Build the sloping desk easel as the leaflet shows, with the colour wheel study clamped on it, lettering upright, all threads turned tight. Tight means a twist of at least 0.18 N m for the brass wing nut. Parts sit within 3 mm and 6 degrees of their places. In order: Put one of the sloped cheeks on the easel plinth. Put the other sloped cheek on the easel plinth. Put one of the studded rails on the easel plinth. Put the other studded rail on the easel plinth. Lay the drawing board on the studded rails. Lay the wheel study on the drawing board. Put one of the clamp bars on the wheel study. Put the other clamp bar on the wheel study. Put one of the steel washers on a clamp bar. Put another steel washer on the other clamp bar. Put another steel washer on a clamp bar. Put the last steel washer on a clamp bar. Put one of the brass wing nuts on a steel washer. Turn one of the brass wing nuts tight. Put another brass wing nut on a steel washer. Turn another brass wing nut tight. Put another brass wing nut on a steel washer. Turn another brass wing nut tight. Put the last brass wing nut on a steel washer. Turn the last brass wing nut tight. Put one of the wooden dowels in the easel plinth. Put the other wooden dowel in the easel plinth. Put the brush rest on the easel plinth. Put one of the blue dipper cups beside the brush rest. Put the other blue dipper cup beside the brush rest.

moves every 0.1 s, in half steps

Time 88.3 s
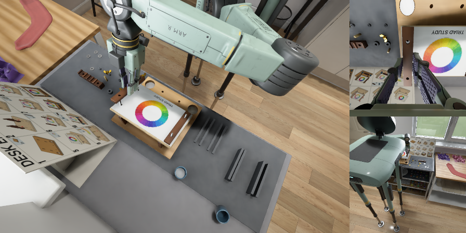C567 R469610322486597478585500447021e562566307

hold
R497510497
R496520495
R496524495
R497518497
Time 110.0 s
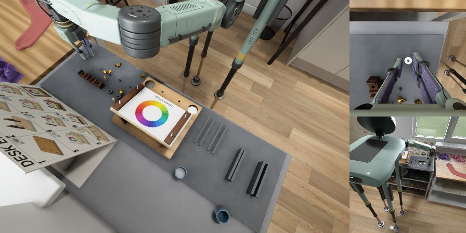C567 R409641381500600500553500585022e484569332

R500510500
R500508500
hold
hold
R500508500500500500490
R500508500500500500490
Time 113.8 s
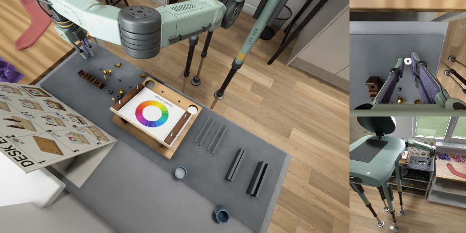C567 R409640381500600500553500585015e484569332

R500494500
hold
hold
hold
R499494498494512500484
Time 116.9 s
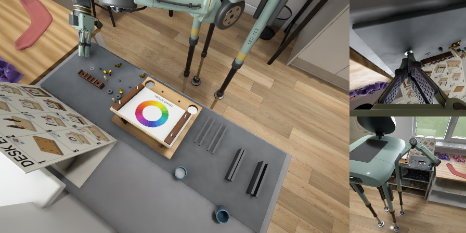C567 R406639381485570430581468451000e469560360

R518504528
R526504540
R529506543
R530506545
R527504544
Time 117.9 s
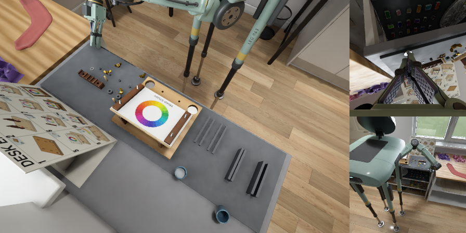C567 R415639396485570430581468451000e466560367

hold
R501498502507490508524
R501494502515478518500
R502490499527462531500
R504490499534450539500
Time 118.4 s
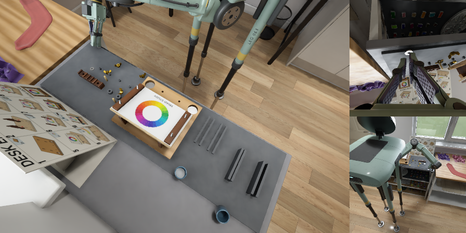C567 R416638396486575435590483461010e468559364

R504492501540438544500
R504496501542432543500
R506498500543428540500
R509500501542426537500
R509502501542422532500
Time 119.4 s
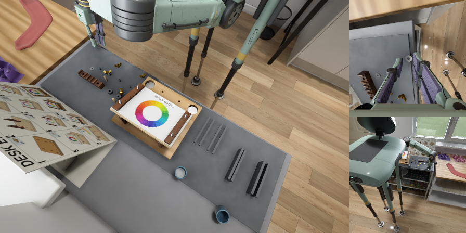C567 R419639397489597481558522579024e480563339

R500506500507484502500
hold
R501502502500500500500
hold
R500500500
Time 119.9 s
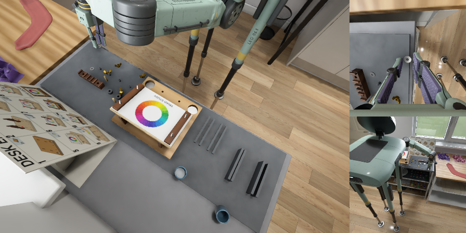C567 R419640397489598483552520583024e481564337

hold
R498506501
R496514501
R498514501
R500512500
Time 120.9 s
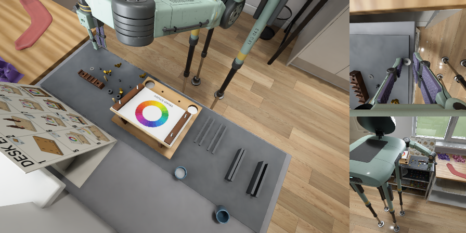C567 R419642397489598483552520583024e480566338

R497510497
R496510495
hold
R500510500
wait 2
R500502500
R500492500502500499500
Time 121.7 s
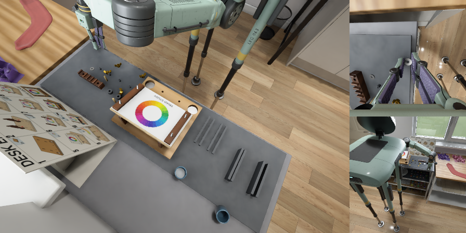C567 R418642396490598483552520583016e480566338

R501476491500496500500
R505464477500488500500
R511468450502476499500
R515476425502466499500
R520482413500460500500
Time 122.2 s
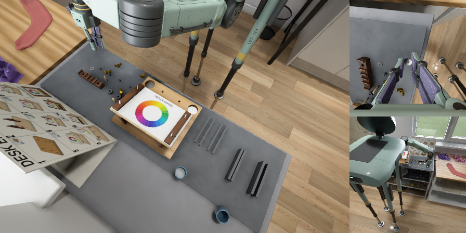C567 R420635387492598482538519590016e486562333

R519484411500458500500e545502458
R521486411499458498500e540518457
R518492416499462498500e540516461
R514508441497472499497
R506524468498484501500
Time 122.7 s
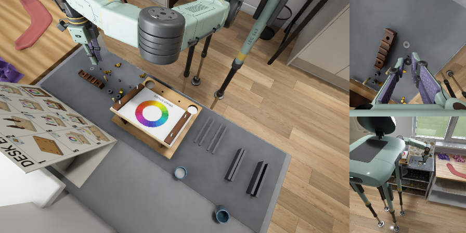C567 R425633366499598481506519598016e497563323

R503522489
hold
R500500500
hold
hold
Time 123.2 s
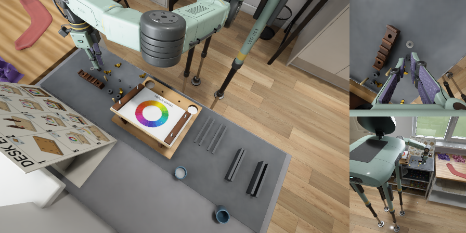C567 R425636364499598480504520598013e497565322

hold
hold
hold
R500492500503488501510
R499484498508474504500
R498486494513454506500
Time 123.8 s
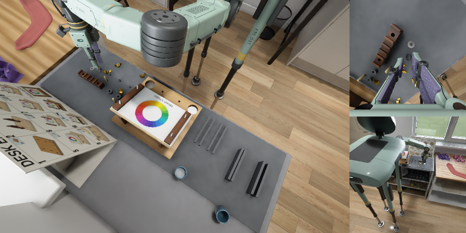C567 R425633364500599484491516598023e498564322

R497494492515436508500
R497500491518422504500
R497502491520416504500
R497506491519416500500
R499508490518414498500
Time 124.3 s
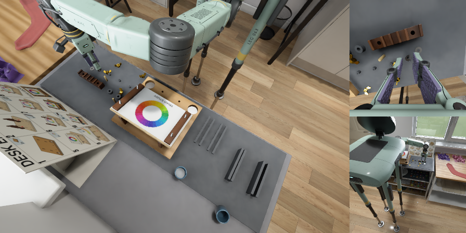C567 R424634362502600501427501569023e502566319

R499508490517420494500
R497506491515432493500
R497506492511450494500
R498506494507466496500
R499502496505482496500
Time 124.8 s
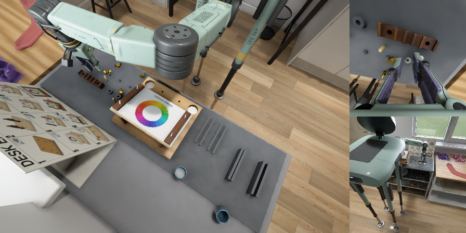C567 R424635360504599513404500526023e505568317

R499500498502494499500
hold
hold
R501510502494500502500
R499518504491502503500
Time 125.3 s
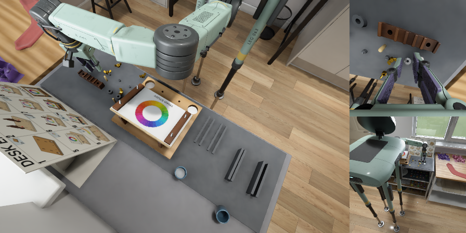C567 R424637360503599511403500525023e505568317

R499520504492502503500
R499516504
R501514502
R501512502
hold
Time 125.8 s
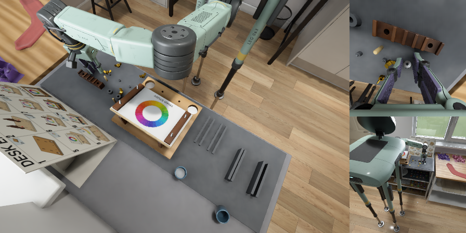C567 R424641361502600509403500526023e504568317

R500502500
hold
hold
R502500499500500500493
hold
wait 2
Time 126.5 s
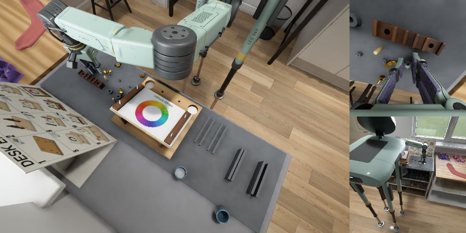C567 R424641360502600509403500526017e504569317

hold
R500494500
R500488500
R500486500
R500488500
R500492500
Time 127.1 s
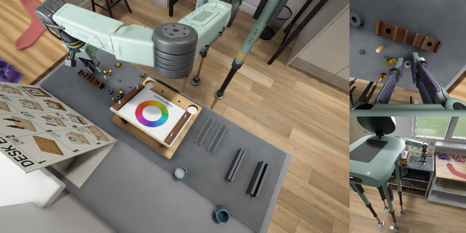C567 R424638361502600509403500526017e504567317

hold
hold
hold
R500494500494516508500
R501486502491532518500
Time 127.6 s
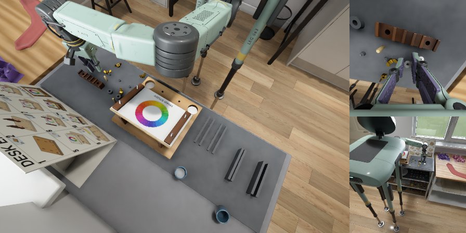C567 R424637361499600506406497533017e505567317

R501482504487544525500
R501484504486550528500
R501488504482554529500
R502488506480554528500
R503494509477552525500e530496488
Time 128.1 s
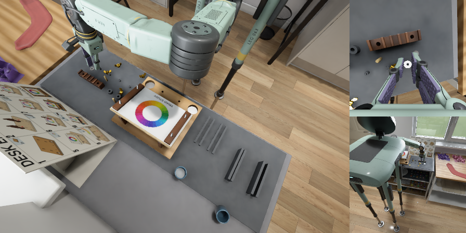C567 R424633362475597497433485573017e513563314

R506500511475550525500
R505506509472548524500
R504510507470548523500
R502512506472540518500
R502512506479530513500
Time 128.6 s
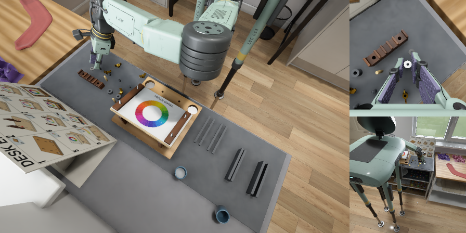C567 R425635364454588488470498595017e519562312

R501506504489516506500
R502502499496504501500
hold
hold
R500508500
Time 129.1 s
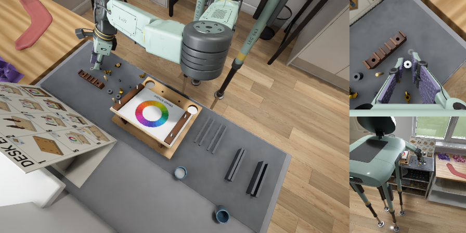C567 R426636364452587487474500597017e519561312

R500516500
R500518500
R500512500
hold
hold
hold
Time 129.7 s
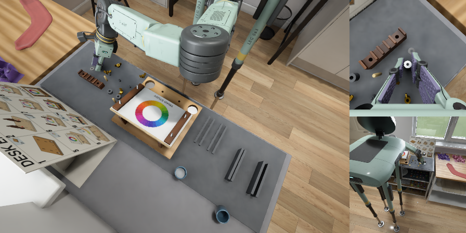C567 R426639364452587487474500597017e519563312

R500500500500500500507
hold
hold
hold
R500502500502500493500
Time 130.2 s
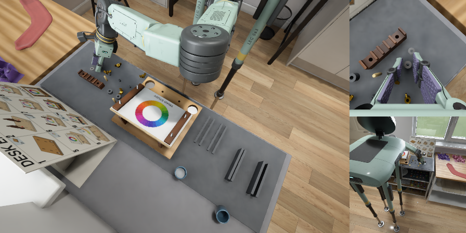C567 R426639364452587487474500597024e519563312

R500502500504500482500
R499502498507500470500
R499502498511500463500
R497502499511500458500
R498502501511500456500
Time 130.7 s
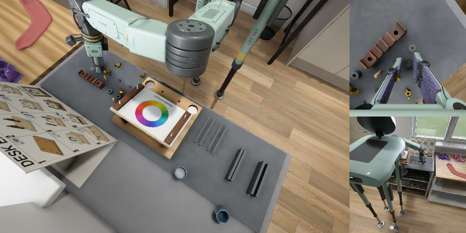C567 R425639364481598495474500597024e511563315

R500504500510500461500
R500504500509500470500
R500502500504500482500
R500500500501500491500
hold
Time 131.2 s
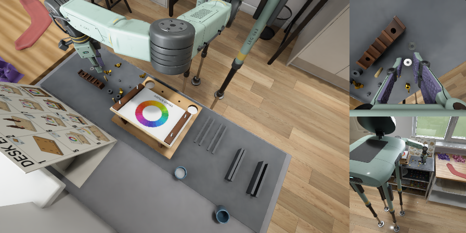C567 R425640364500600500474500597024e503566318

hold
R500500500500500500490
hold
hold
hold
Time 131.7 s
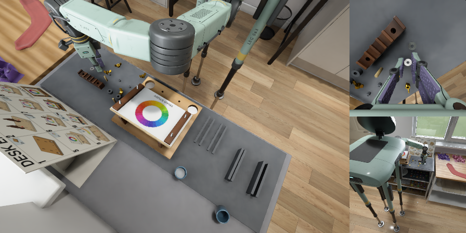C567 R425640364500600500475500597015e502566319

hold
R500492500
R500482500
R499466498498504501500
R499450498498508501500
R500428500498514501500
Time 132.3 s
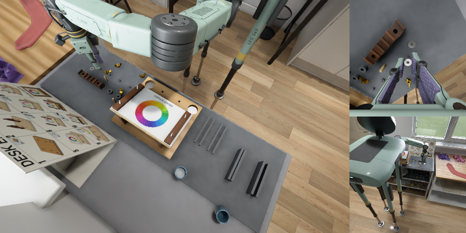C567 R425633364500600499477501597015e503563319

R500412500498520501500e506490500
R501402497497524503500e506490500
R508408491496526501500e511478503
R524412477494530502500e527466499
R540426463494530500500e548474486
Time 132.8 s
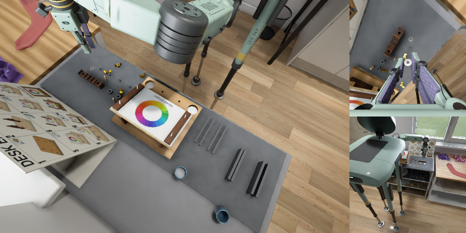C567 R428609362498600497499503600015e507557319

R556452446494532500500
R565474436494534500500
R572490432494536500500
R574496431494536500500
R572498432493538498500
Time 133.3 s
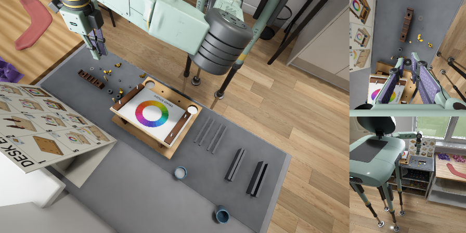C567 R444602346494600492529509595015e528557311

R574498431493538498500e592512480
R572496432493538498500e594510486
R574496431491538499500
R572496432491538497500
R574498431491538497500
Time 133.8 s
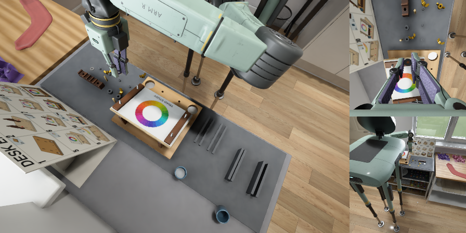C567 R464601328491599487560515579015e552561308

R572498432491538497500e590516506
R572498432492536496500e588514511
R572496432491536497500e594502522
R572496432491534497500e592498529
R574496431490532495500e583508527
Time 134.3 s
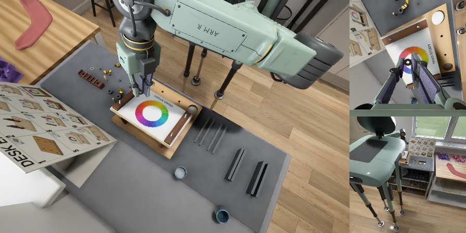C567 R483600310488598482582519554015e577564312

R572496432492530496500e571524523
R572498432492528496500e571514529
R572496432492526496500e570496538
R569498435492522496500e558502534
R562506439494518496500
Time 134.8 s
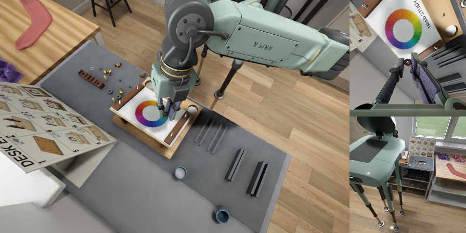C567 R501599293486597479593520530015e595567320

R539522453497514497500
R515530474497508499500
R501522491
R499508498
hold
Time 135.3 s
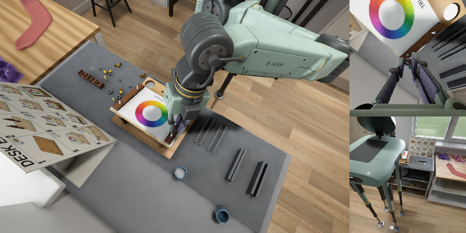C567 R507604286486597478595519524015e599572321

hold
R497514497
R496528495
R494534494
R494530494
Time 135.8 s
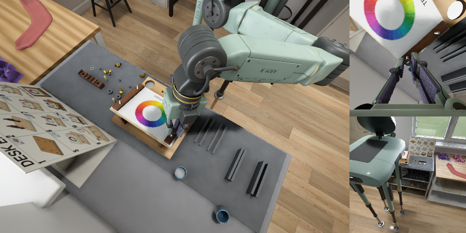C567 R506609285486597478595519524015e599574320

R496522495
R499514496
R499508498
R498506501
R498504501
